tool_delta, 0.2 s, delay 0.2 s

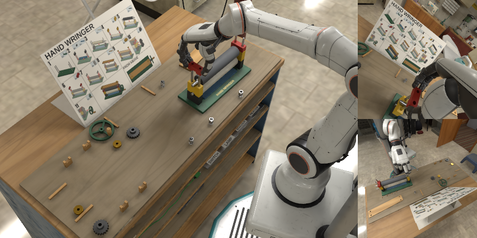R 67 969 1010, 0 100 1, -75 0 66, 50, tips 22 31 177, 34 102 178, 9 102 177, -14 61 79, -31 60 72. Camera 1172, 1 78 63, 100 -1 0

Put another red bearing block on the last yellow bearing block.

R500501509500500500485t503528494i498485496m500487496r500500500l501500500
